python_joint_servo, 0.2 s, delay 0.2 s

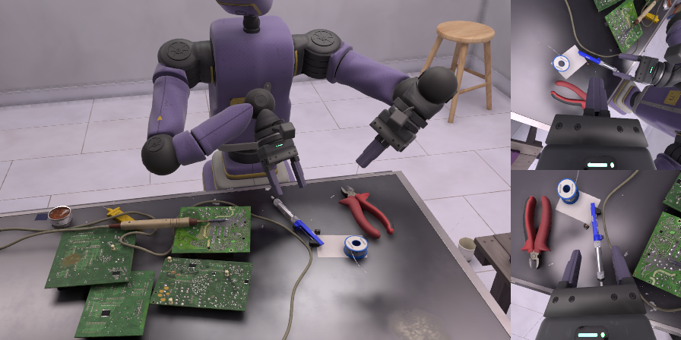R joints 77 19 -74 133 -150 104 73, 372 31 139, 63 23 -74, 34 -94 0, 46. L joints 85 45 -38 82 104 -100 170, 453 149 238, 3 -66 -75, -75 -51 42, 0. Torso joints 126. Camera 1182 -161 735, -82 12 -56, 16 99 -2
right.servo_j([1.340, 0.333, -1.294, 2.325, -2.617, 1.817, 1.274])
right.gripper.move(0.046)
left.servo_j([1.483, 0.786, -0.662, 1.439, 1.818, -1.742, 2.967])
left.gripper.move(0.000)
torso.move(0.126)

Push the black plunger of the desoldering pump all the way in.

right.servo_j([1.372, 0.322, -1.343, 2.143, -2.481, 1.701, 1.249])
right.gripper.move(0.025)
left.servo_j([1.487, 0.785, -0.662, 1.439, 1.819, -1.744, 2.970])
torso.move(0.125)
